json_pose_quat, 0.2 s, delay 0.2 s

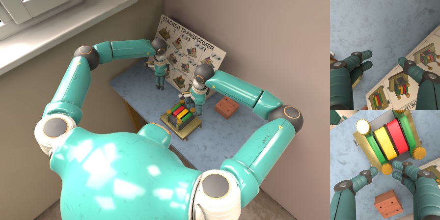R 412 -72 115, -4 10 -99, 78 63 3, 27, tips 0 -23 145, 12 21 146, -12 21 147. L 541 135 76, -1 0 -100, 98 18 0, 49, tips 0 34 146, 12 -32 147, -12 -32 147. Base. Camera -96 -183 916, 48 24 -84, 37 -93 -6
{"right": {"position": [0.412, -0.072, 0.115], "rotation": [0.040, -0.428, -0.902, -0.037], "gripper": 0.027, "thumb": [0.000, -0.023, 0.145], "index": [0.012, 0.021, 0.146], "middle": [-0.012, 0.021, 0.147]}, "left": {"position": [0.541, 0.135, 0.076], "rotation": [0.003, -0.641, -0.768, 0.001], "gripper": 0.049, "thumb": [0.000, 0.034, 0.146], "index": [0.012, -0.032, 0.147], "middle": [-0.012, -0.032, 0.147]}, "base": [0.000, 0.000, 0.000]}

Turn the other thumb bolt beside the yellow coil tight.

{"right": {"position": [0.412, -0.073, 0.114], "rotation": [0.032, -0.242, -0.969, -0.045], "gripper": 0.016, "thumb": [0.000, -0.017, 0.145], "index": [0.012, 0.015, 0.147], "middle": [-0.012, 0.015, 0.147]}, "left": {"rotation": [0.003, -0.642, -0.767, 0.001], "index": [0.012, -0.032, 0.146], "middle": [-0.012, -0.033, 0.147]}}
